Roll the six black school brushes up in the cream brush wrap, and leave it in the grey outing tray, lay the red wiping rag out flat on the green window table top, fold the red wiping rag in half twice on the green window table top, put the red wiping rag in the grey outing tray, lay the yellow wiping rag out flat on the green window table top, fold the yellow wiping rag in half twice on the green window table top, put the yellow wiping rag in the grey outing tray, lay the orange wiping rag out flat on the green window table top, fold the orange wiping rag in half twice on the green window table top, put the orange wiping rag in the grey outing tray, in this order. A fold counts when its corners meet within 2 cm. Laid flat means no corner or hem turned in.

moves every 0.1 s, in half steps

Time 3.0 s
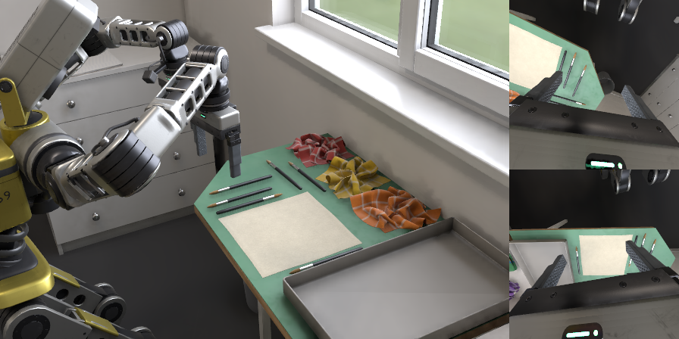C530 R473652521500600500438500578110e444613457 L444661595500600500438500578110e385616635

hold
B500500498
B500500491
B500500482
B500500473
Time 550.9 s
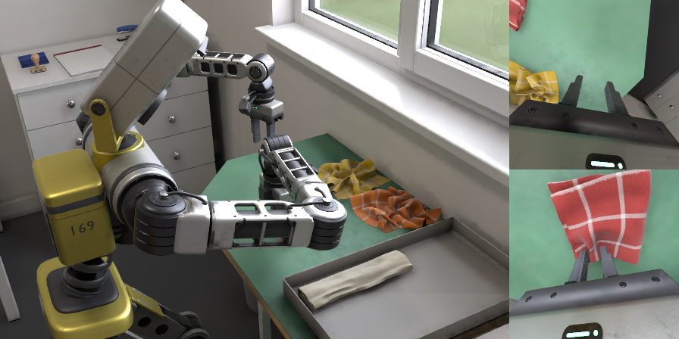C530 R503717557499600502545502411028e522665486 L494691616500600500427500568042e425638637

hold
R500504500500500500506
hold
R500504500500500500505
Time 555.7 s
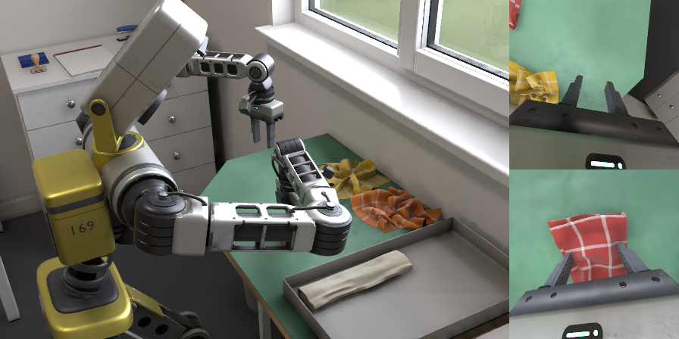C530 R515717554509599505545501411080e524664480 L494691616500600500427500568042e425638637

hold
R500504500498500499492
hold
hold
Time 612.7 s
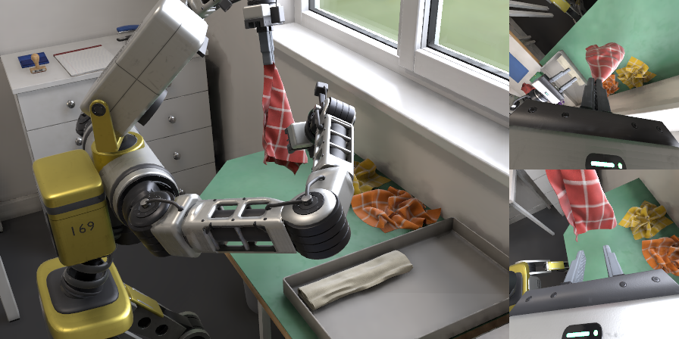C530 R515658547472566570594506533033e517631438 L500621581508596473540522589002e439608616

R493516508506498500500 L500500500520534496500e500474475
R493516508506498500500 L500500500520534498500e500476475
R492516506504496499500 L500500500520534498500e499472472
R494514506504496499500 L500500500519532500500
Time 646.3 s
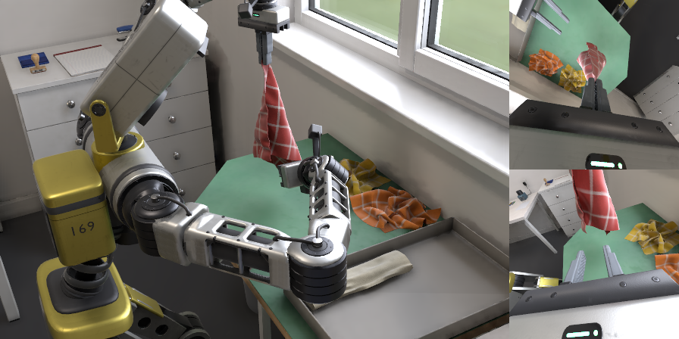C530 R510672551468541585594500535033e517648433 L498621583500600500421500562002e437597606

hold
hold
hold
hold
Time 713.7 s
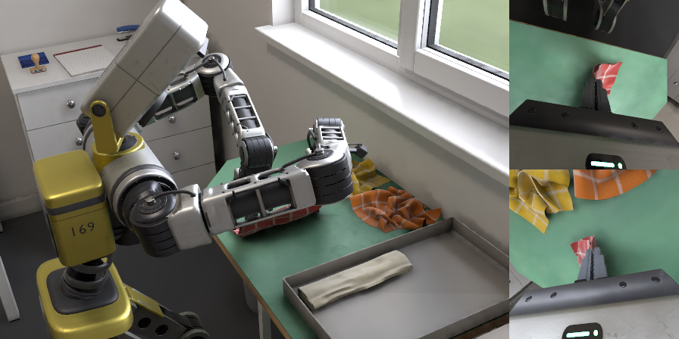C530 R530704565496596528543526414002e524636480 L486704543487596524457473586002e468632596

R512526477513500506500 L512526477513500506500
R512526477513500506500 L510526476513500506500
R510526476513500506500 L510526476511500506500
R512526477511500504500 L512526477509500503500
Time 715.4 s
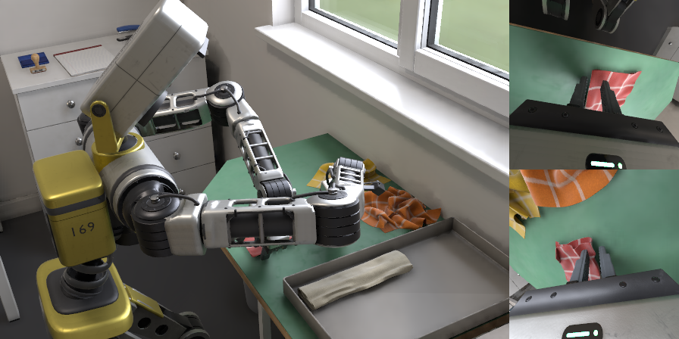C530 R535716553492593537542537417030e526646464 L492716531483593533458463583030e475641576

R510498484475500487500 L510498482475500487500e493492540
R506498489482500492500 L506496489482500492500e495492528
R502496494 Le497490509
R502490494496500499500e498482506 L502490494494500498500
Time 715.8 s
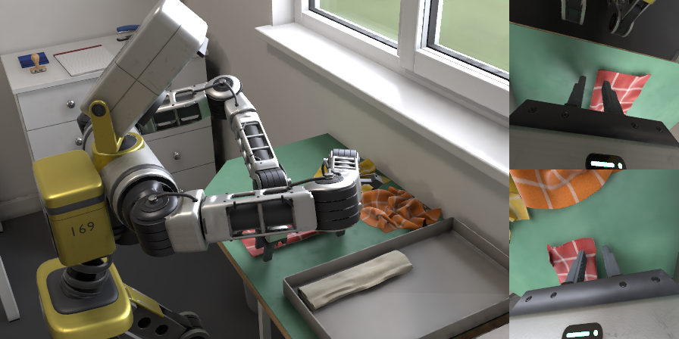C530 R537716551497597525543524413030e526643469 L493716529489597521457476587030e474640581

R505478491493500496500e497476503 L503480491493500496500
R505472491491500495500 L505472491491500495500
R506472489493500496500 L506472489493500496500
R506472489492500497500 L506474489492500497500
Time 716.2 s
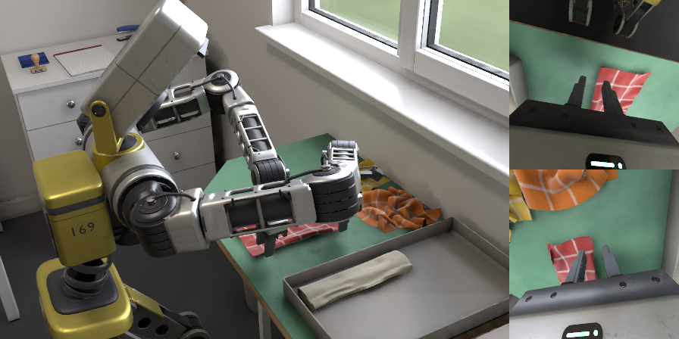C530 R538710549500598520544518412030e525638469 L494710527492598516456482588030e473637583

R503474491491500497497 L503476491492502497500
R498486499492500497500 L501482498492510493500
R496494507494500498497 L496490507492520491503
R492498512496500501500 L494494513492526491500
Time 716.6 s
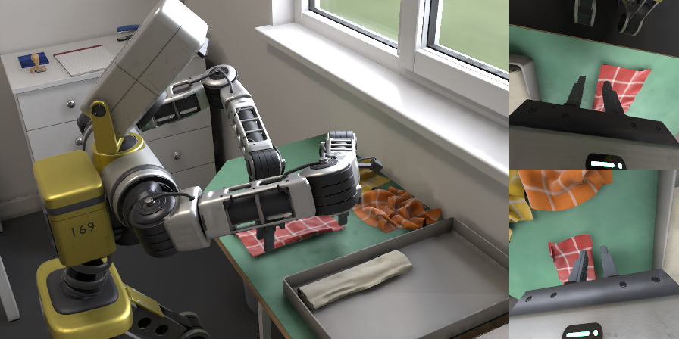C530 R538707548502599515544512411024e524635471 L494707526498599511462489592033e472635587

R489500515496500501497 L493496514492526491500
R485500518496500501500 L491494514493526489500
R483500519494500500497 L490494518495526490500
R482500521494500500500 L489494520494528492500
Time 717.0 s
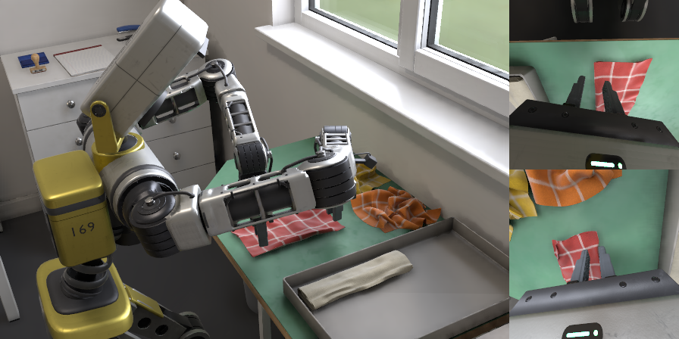C530 R535707552502599511544509411018e524635476 L492705530507600506480496598033e469634594

R483502524496498501497 L488496521494528492503
R481504523496498501500 L487496521492526491500
R481506523496500501497 L486496523492526491500
R481506523496500501500 L485496525492526491500
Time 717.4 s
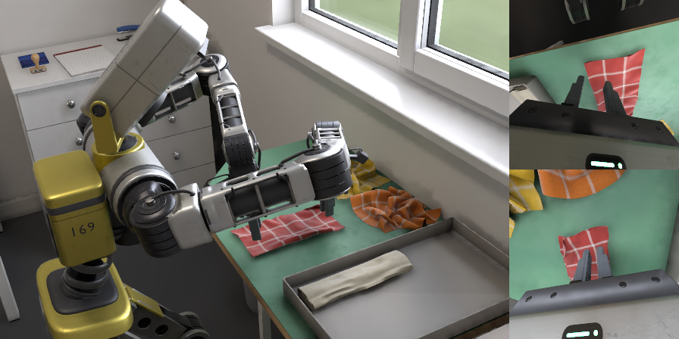C530 R531707557501600507545506411012e523635483 L489704534514599498500502600036e465634603

R482508521496500501497 L487498527495526490503
R485508520496500501500 L485500526495526490500
R485510518496500501500 L485500526494526492500
R486510516496500501500 L484502528492526491500
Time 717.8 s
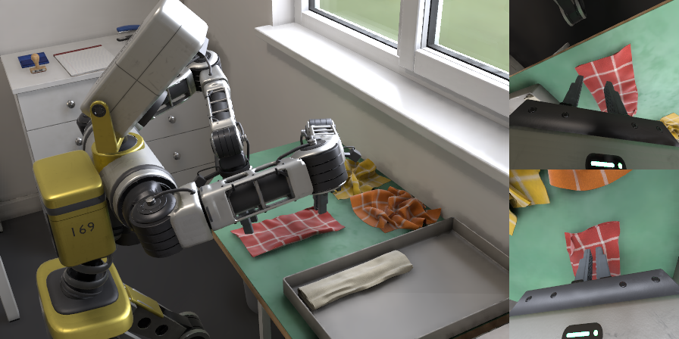C530 R528709561501600504545503411008e522636489 L486704540520598491520505598039e458635613

R487512513496500501500 L486504529492526491503e459502547
R492510510496500501500 L486504529494526492500e457502547
R493508508496500501503 L487504527495526490500
R496504505496500501503 L485506526494526492500
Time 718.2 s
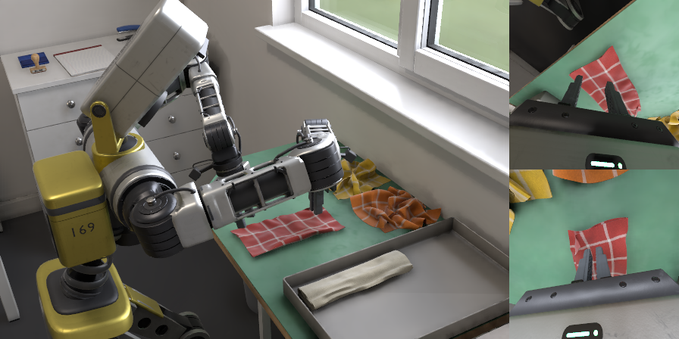C530 R525711563500600501545501411012e520638494 L483705546524595482539508592042e449637623

R499502502498500499495 L485508525492526491500
L488508523492526491500
R500500500 L488508523495526490504
L490508524495526490500
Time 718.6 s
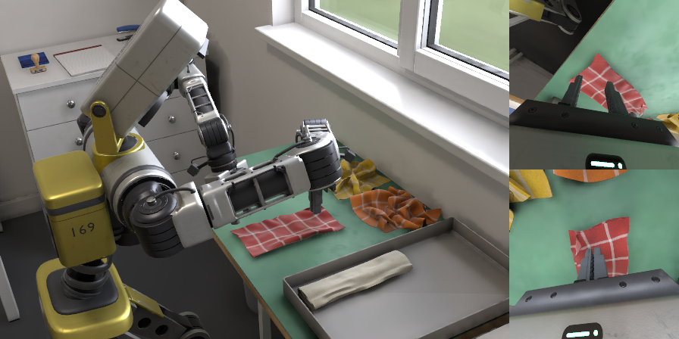C530 R525712564500600500545500411003e520638494 L480707551526592472557508582046e439641631

L490508522492526491500
L491508520492526491500
L490510518494526492500
L490508516495526490500
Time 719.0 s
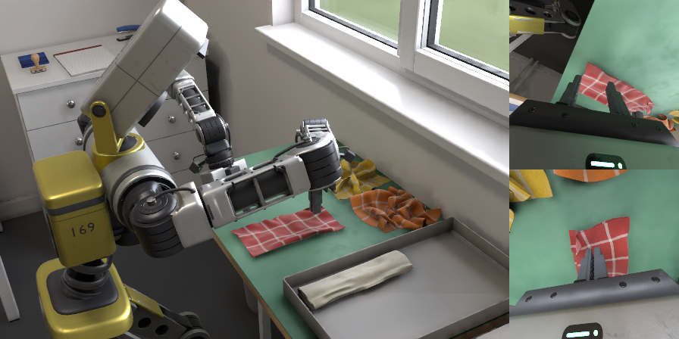C530 R525711564500600500545500411003e520638494 L478708555526589463572508569046e428644637

L493508514493526489504
L494506513492528491500
L496506511494526492500
L497504508498516495500
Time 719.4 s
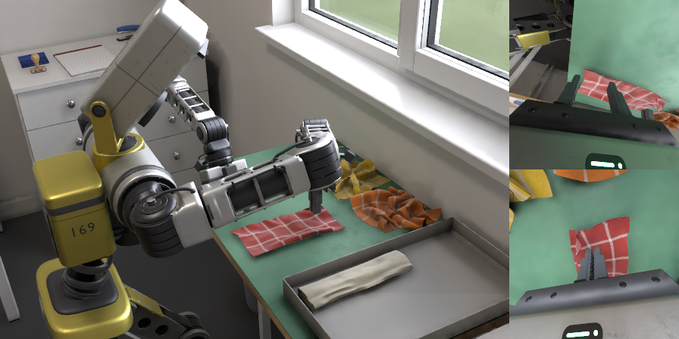C530 R525711564500600500545500411003e520638494 L477710558524585454584505553050e420647639

hold
hold
hold
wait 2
R502504507
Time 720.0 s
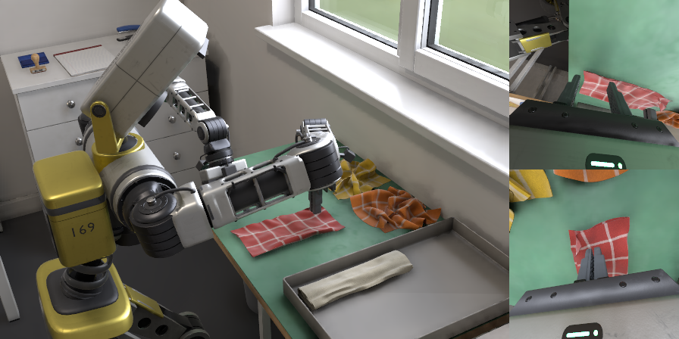C530 R525711564500600500545500411003e520638494 L476710558524585453586505551050e420648640

R506506515
R507508522
R504508525
R504506525
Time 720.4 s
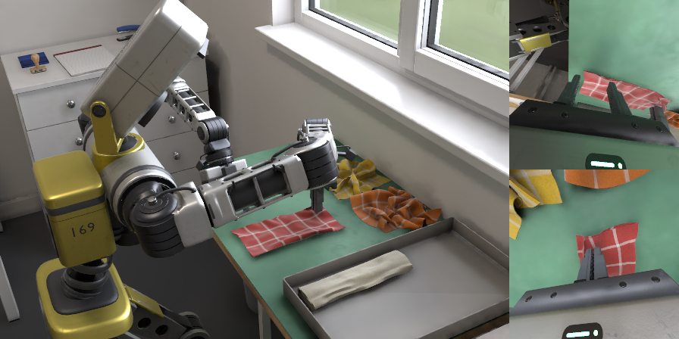C530 R526713568500600500545500411003e519640498 L476710558524585453586505551050e420648640

R504506525
R503510522
R501512522
R502512518
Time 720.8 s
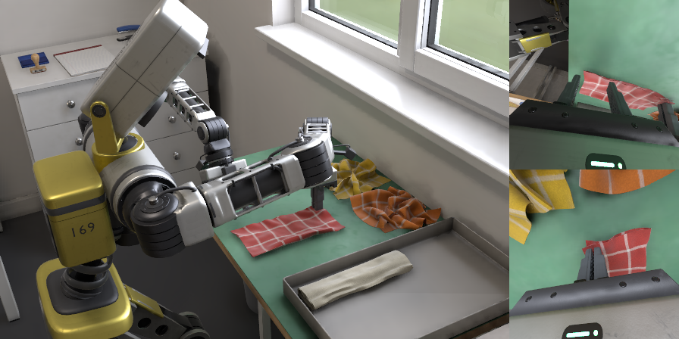C530 R527715573500600500545500411003e517642503 L476710558524585453586505551050e420648640

R504512514
R501512509
R501510504
R501506503
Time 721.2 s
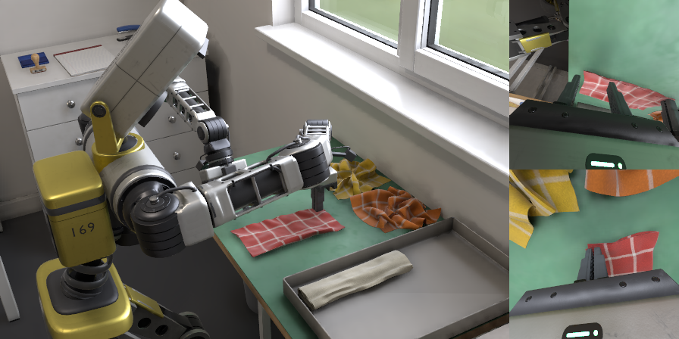C530 R527717575500600500545500411003e516644506 L476710558524585453586505551050e420648640

hold
hold
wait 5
R500494500500504500500
R501486498500508500500
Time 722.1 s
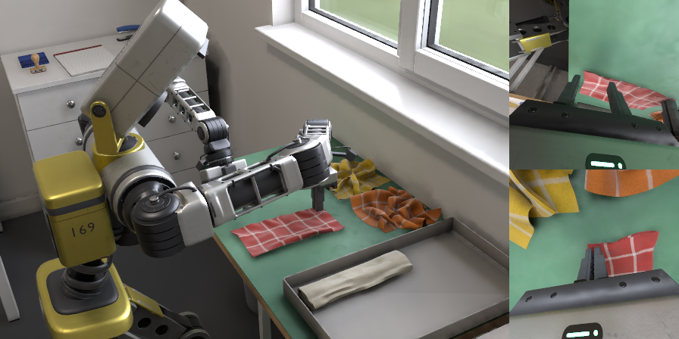C530 R527717575500600500543500410003e516644506 L476710558524585453586505551050e420648640

R499478496500510500500
R498474493500508500505
R499472489500508500500
R500472487500510500509
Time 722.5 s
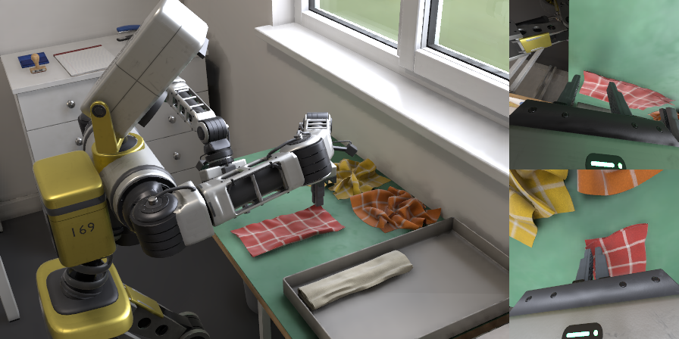C530 R527711573501600500537500407013e516641504 L476710558524585453586505551050e420648640

R498474487500510500500
R497478484500510500507
R498480487500510500500
R499486489499508502500
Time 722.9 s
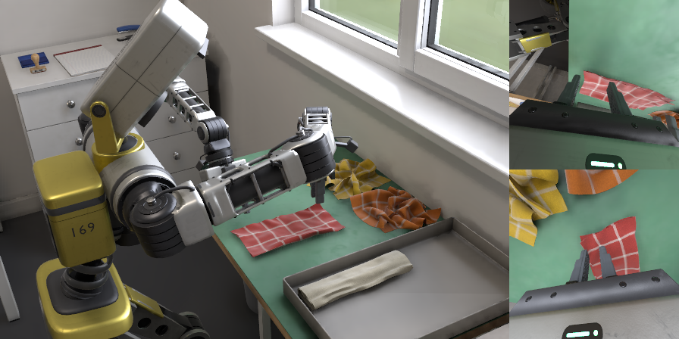C530 R527707570501600500530500405020e518637500 L476710558524585453586505551050e420648640

R500492494
R501498498500502500500
R500500500
hold
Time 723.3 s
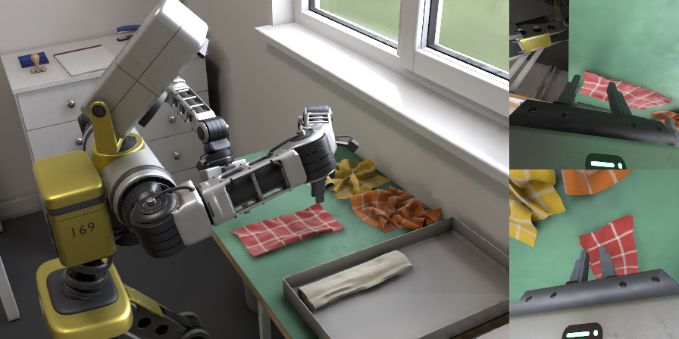C530 R527706570500600500529500404020e518637499 L476710558524585453586505551050e420648640

R501500498500502500506 L500500500500500500503
R500500494499514502500 L504500501504500501500
R500500487501528503508e501486490 L509498503508502503500e523484495
R501500484501536503500e503484484 L513498505511502504500
